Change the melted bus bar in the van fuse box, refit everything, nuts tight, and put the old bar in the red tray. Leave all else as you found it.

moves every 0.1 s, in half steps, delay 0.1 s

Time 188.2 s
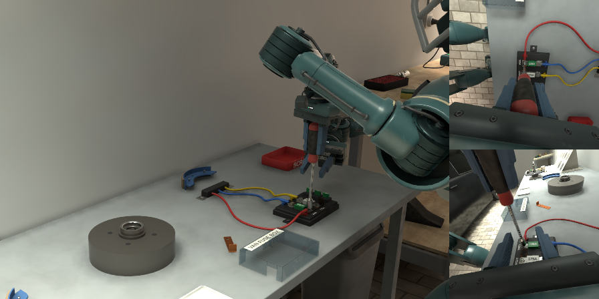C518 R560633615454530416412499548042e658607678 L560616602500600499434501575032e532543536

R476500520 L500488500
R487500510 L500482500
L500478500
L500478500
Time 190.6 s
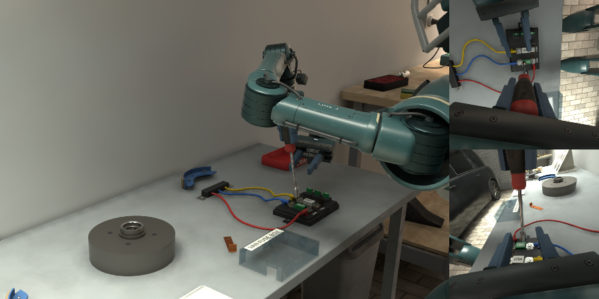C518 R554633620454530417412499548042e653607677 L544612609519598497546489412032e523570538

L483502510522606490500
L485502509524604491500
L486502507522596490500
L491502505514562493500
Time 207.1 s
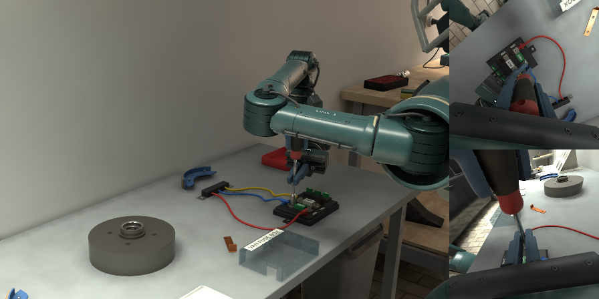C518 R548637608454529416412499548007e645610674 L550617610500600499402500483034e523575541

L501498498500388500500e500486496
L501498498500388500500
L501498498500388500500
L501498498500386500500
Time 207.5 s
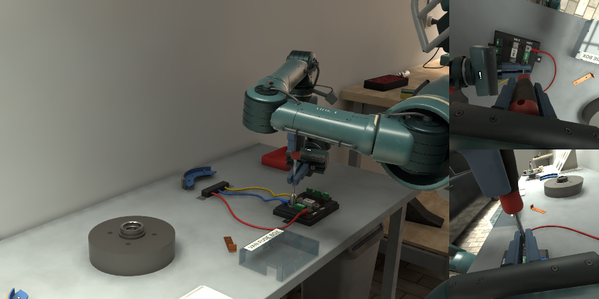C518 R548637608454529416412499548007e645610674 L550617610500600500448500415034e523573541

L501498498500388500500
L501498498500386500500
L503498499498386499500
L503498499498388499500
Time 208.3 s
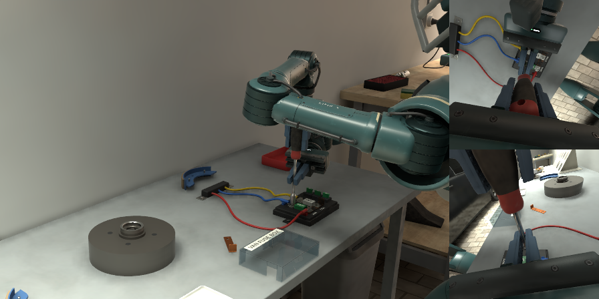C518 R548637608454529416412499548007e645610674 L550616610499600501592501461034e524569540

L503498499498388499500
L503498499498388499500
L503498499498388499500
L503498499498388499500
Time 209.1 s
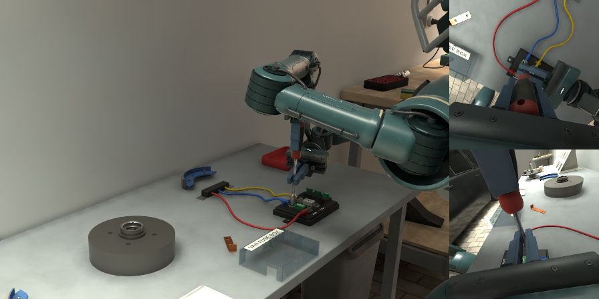C518 R548638608453529416412499548007e645610674 L550616610499600499526501597034e525563540

L500498500501388498500
L502498501500388500500
L502498501500394500512e507478499
L500498500500434500500
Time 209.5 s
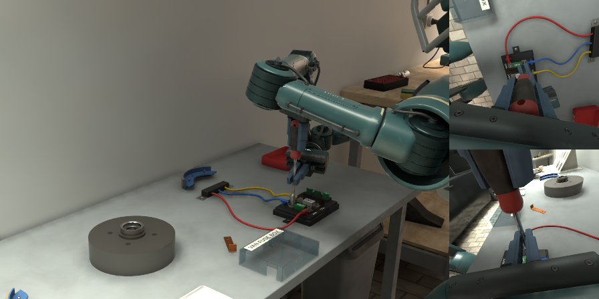C518 R548638608454529416412499548007e645610674 L550616610500600499445501583034e526560540

L498500499
hold
L500500500501508498500
L500500500501550498500
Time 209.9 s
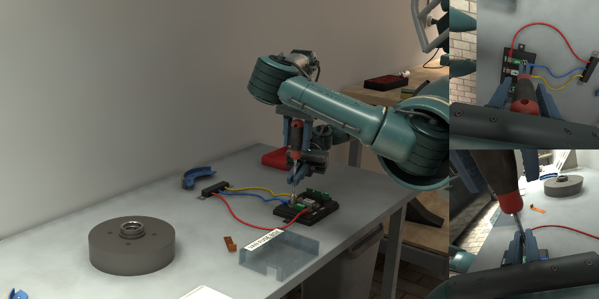C518 R548638608454530417413500548007e645610674 L550616610500600499423501564046e526558540

L500500500500594500500
L500502500502612501500
L500500500500616500500
L500500500500616500500
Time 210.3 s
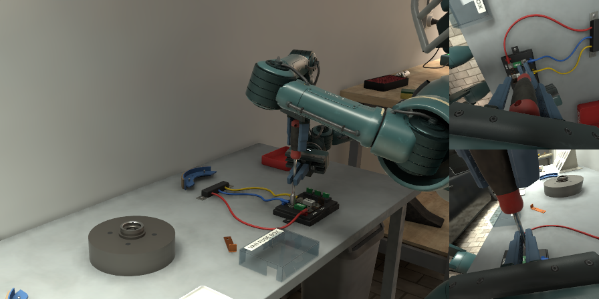C518 R548638608454529416413499548007e645610674 L550616610500600500471500596046e525561540

L500500500500616500500
L501500498500616500500
L501500498500616500500
L500500500500616500500e498506499
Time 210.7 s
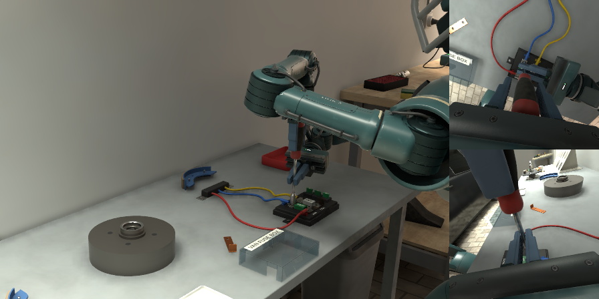C518 R548638608454530417413499548007e645610674 L550616610500600499556501583046e524565540

L500502500500616500500
L500500500500618500500
L500500500500618500500
L500500500500616500500
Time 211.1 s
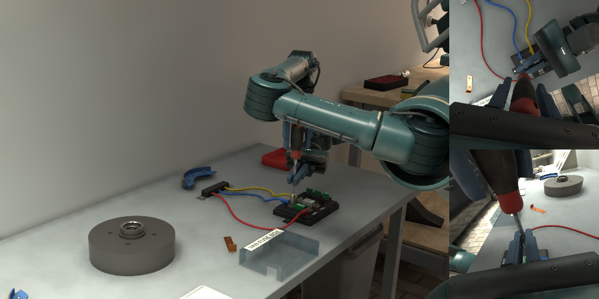C518 R548638608454530416413499548007e645610674 L550616610500600499600500509046e524567540

L500502500500616500500
L500500500500618500500
L500500500500616500500
L500500500500618500500
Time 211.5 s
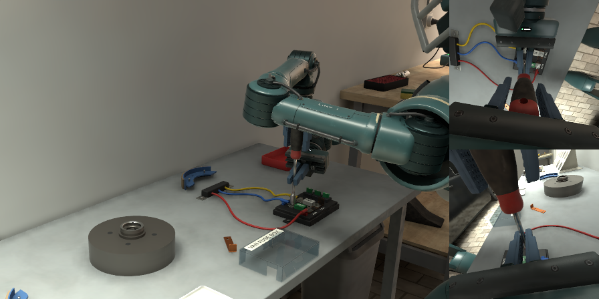C518 R548638608454530417413499548007e645610674 L550617610500600500570500429046e524571541

L500500500500618500500
L500500500498616499500
L500500500500616500500e501500503
L501502498500616500500
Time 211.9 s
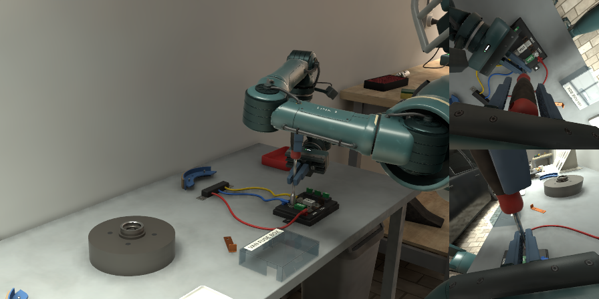C518 R548638608454530417413499548007e645610674 L550616610500600499489499401046e523573541

L501500498500618500500
L500500500500616500500
L500500500499616502500
L500500500499618502500
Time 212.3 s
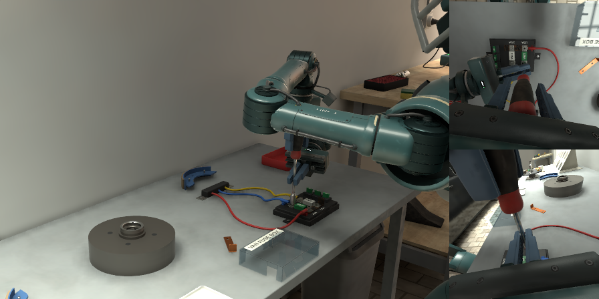C518 R548638608454530416413499548007e645610674 L550617610500600500416500445046e523574541

L500500500500608500460
L500500500500568500460
L500500500500524500460
L500500500500504500465
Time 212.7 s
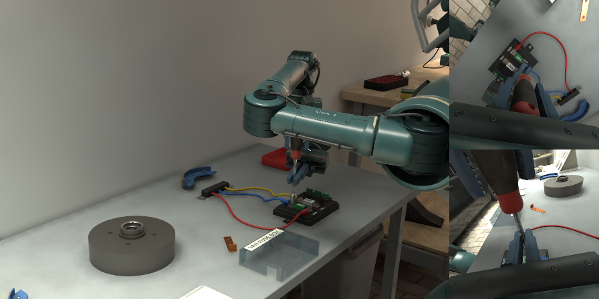C518 R548638608454530416413499548007e645610674 L550617610500600500401500515035e523576541

hold
hold
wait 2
L501498498500476500500
L501498498502448501500
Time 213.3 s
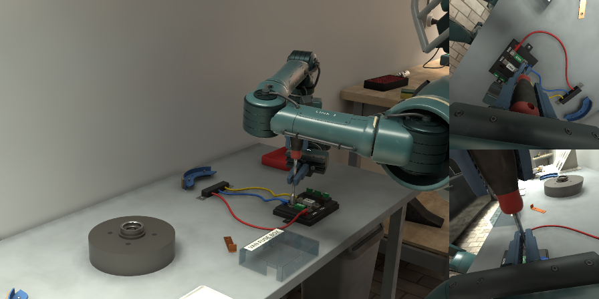C518 R548638608454529416412499548007e645610674 L550617610500600500401500515034e523576541

L501498498502422501500
L502498501500400500500
L502498501500390500500
L502498501500388500500e502484501
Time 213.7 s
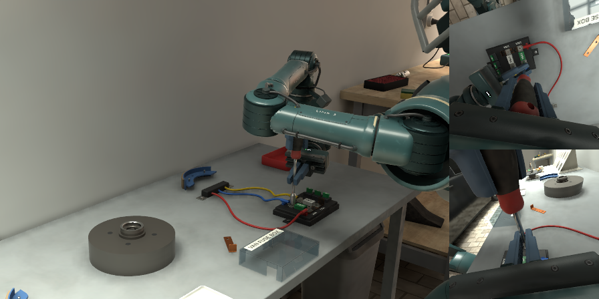C518 R548637608454529416412499548007e645610674 L550617610499600500412499452034e523575541

L502498501500388500500
L502498501500388500500
L500498500500388500500
L500498500500386500500
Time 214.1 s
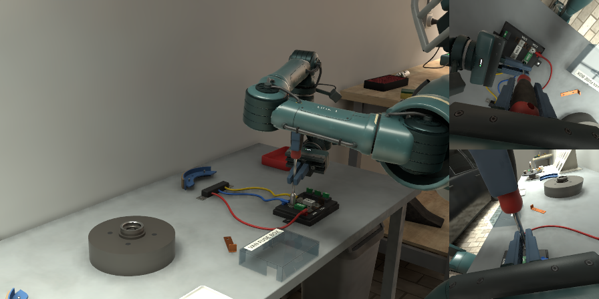C518 R548637608454529416412499548007e645610674 L550616610499600500478499402034e523572541

L500498500500388500500
L500498500500388500500
L500498500498388499500
L500498500498386499500
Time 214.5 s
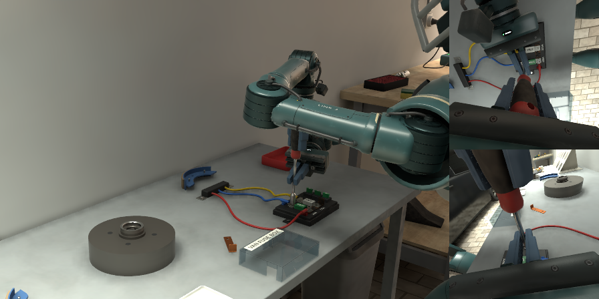C518 R548637608454529416412499548007e645610674 L550616610499600499559500420034e524571541

L500498500498388499500e503484499
L501500498500388500500
L501500498500388500500
L501498498498388499500
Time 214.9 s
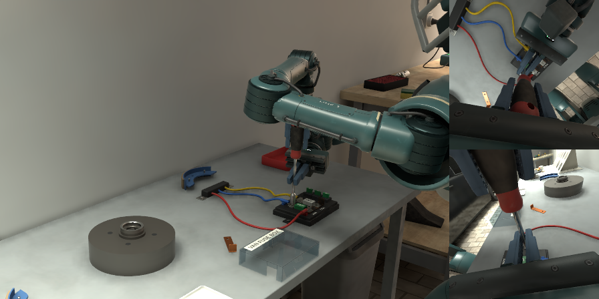C518 R548638608454529416412499548007e645610674 L550616610499600499600501492034e524568541

L499498497499388497500
L501500498499388497500
L501500498498388499500
L503500499498388499500
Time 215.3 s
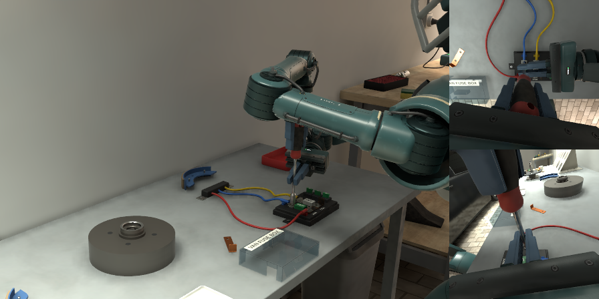C518 R548638608454529416412499548007e645610674 L549616610500600499572500570034e524566540

L501500498500388500500e503478493
L502500496501388498500
L501498498501388498500
L503498499498388499500
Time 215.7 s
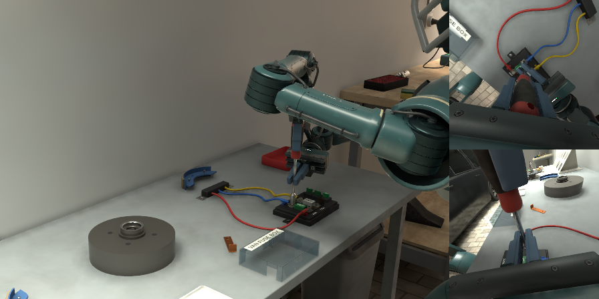C518 R548638608454529416412499548007e645610674 L549616610501600500494500600034e525562539

L503498499498388499500
L503498499500394500512
L503498499500436500500
L500500500
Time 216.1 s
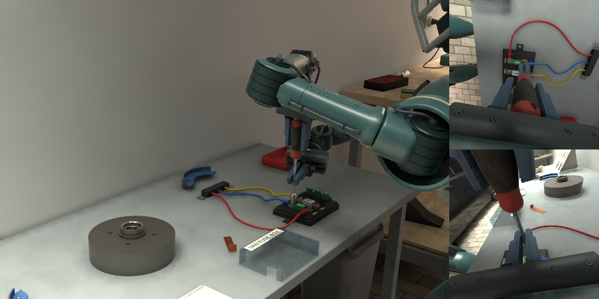C518 R548638608453529417413499549007e645610674 L550616610500600501426499567044e526559538

hold
L498500499500508500500
L500500500500548500500
L500500500497592501500
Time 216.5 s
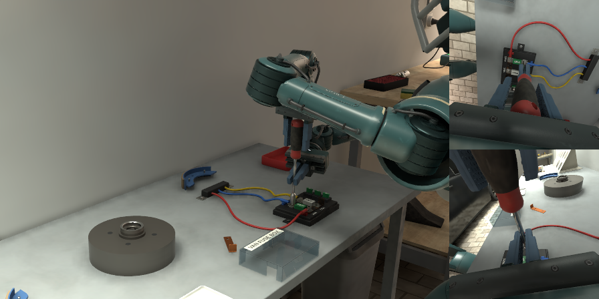C518 R548638608454530417413499548007e645610674 L550616610500600500428500570046e526559538

L500502500497612501500
L500500500500618500500
L500500500500618500500
L500500500500616500500
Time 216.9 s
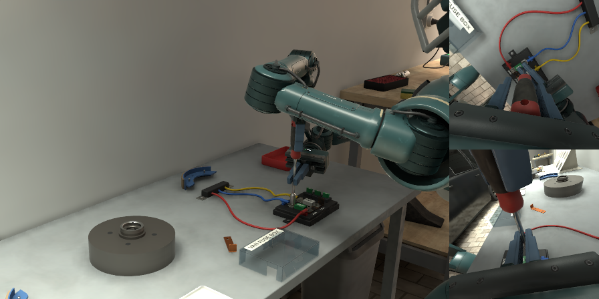C518 R548638608454529416413499548007e645610674 L549616610500600500504500600046e525562539

L502500501500618500500
L500500500500618500500e498506499
L500500500500618500500
L500500500500616500500
